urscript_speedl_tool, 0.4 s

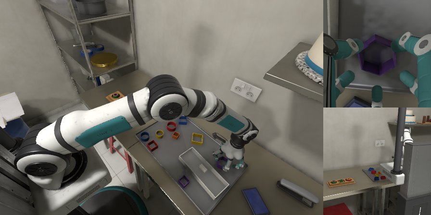R 349 735 390, 0 100 0, 99 0 -11, 72, tips 0 -44 147, 42 -14 146, 26 36 146, -26 36 147, -42 -13 147. Base. Camera 1595, 2 69 72, 100 -3 0

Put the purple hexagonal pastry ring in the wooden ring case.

speedl(in_tool([0.002, -0.002, 0.001, 0.00, 0.00, 0.00]), a=5)
rq_move(139)
set_thumb([0.000, 0.000, 0.000])
set_index([0.000, 0.000, 0.000])
set_middle([0.000, 0.000, 0.000])
set_ring([0.000, 0.000, 0.000])
set_little([0.000, 0.000, 0.000])
set_base([0.000, 0.000, 0.000])
